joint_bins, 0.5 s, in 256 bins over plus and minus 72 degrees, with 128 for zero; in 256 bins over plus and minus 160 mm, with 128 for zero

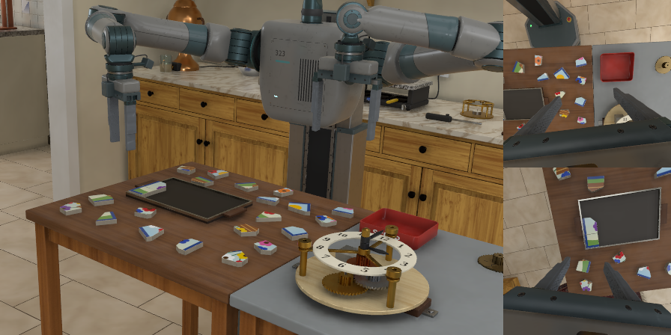R joints 103 40 -99 96 -79 88 -103, 632 -229 157, -2 1 -100, 38 93 0, 83. L joints 115 60 -95 124 -70 97 -116, 465 308 243, 0 0 -100, 0 100 0, 128. Torso joints 657. Base. Camera 1874 923 607, -82 -50 -29, -53 85 4

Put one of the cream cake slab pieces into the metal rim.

115 125 125 116 120 117 127 125 128 128 128 128 128 128 128 255 128 128 128 128
